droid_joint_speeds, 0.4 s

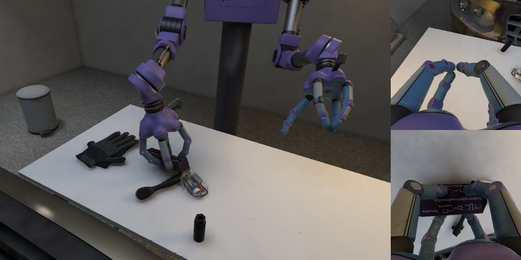R joints 52 7 35 50 -104 17, 758 -281 63, 4 23 -97, 99 15 8, 56, tips 0 -39 178, 37 -1 178, -1 37 177, -37 0 177. L joints 22 -7 92 21 -68 143, 810 171 244, 84 -14 -53, 25 -76 60, 10, tips 0 15 179, 15 0 179, 0 -15 179, -140 0 161. Camera 1471 -210 623, -85 1 -53, -1 100 4

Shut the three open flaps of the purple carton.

[-0.01, 0.00, 0.08, 0.05, -0.09, 0.06, 0.79, 0.000, 0.000, 0.000, 0.000, 0.000, 0.000, 0.003, -0.002, 0.000, 0.000, 0.000, 0.000, 0.00, 0.00, 0.00, 0.00, 0.00, 0.00, 0.95, 0.000, 0.000, 0.000, 0.000, 0.000, 0.000, 0.000, 0.000, 0.000, 0.000, 0.000, 0.000]
